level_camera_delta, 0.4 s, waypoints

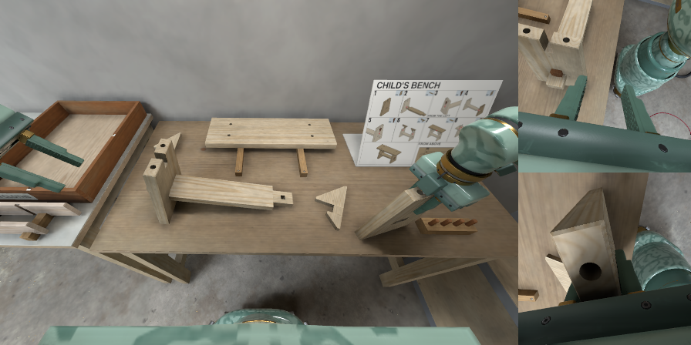R 376 408 225, 1 100 0, 28 0 -96, 28. L -345 266 207, 62 78 0, -2 1 -100, 46. Base. Head 0 52. Camera 1328, 0 79 61, 100 0 0

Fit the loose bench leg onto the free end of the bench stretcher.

R491473503500500500490 L543499520500499515530 B500500500
